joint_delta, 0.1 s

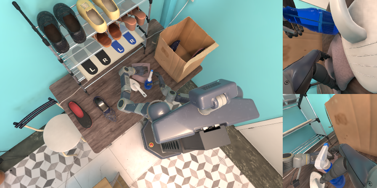R joints 19 9 -87 96 -49 -61 138, 421 125 153, 49 72 -50, 83 -56 0, 94, tips 15 -8 124, 21 101 126, 4 101 125, -13 102 122, -28 101 104. L joints 43 45 -74 49 100 -61 -143, 569 171 19, 57 -24 -79, 39 92 0, 96, tips 15 10 124, 21 -100 126, 4 -104 125, -12 -105 122, -28 -103 103. Torso joints 617. Base. Camera -70 390 1467, 28 -12 -95, -24 -97 5

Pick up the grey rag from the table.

R500500500500500500500499t500500500i500500500m500500500l500500500 L495502503492504495492491t500493501i500501500m500505500r500505500l500502501
